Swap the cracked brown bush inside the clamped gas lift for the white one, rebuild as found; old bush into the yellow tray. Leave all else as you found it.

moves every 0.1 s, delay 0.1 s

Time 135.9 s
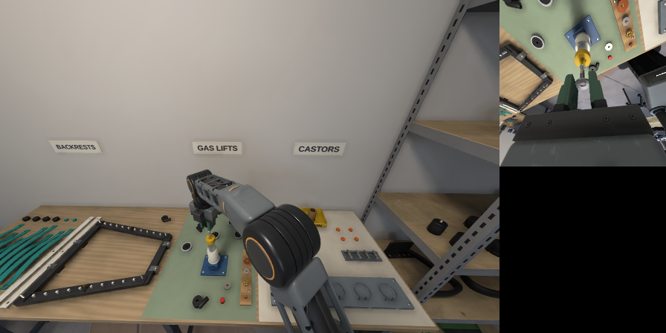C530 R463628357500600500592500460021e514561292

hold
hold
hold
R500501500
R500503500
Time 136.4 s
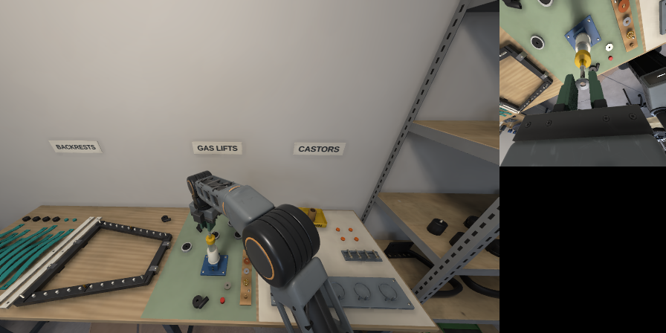C530 R463629358500600500592500460021e514561292

R500504500
R500503500
R500502501
R500502501
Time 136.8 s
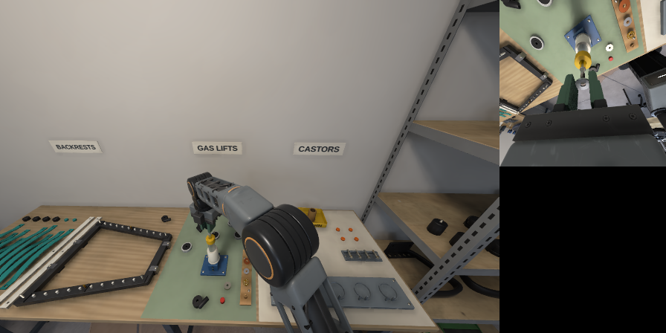C530 R463631358500600500592500460021e514562293

hold
hold
hold
R500508500
R500517500
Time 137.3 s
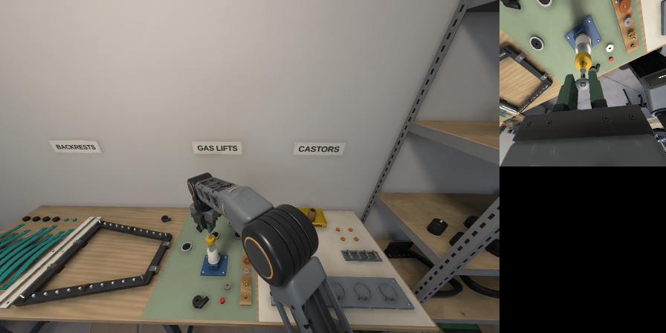C530 R463631358500600500592500460021e514562293

R500519500
R500516500
R500511499
R501506500500500500512
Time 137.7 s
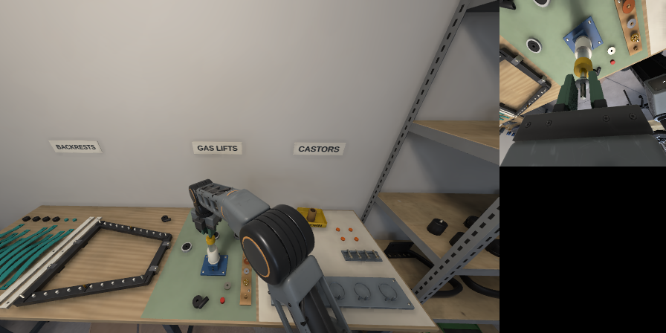C530 R463639358500600500592500460021e513563294

R501502500
R500500500
hold
hold
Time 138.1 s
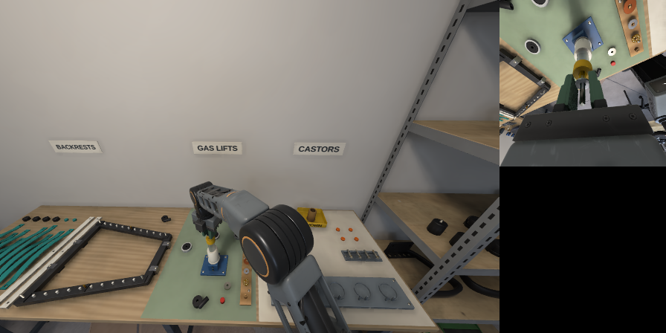C530 R463640358500600500592500460022e513563294

hold
R500498500
R500490500
R501480500
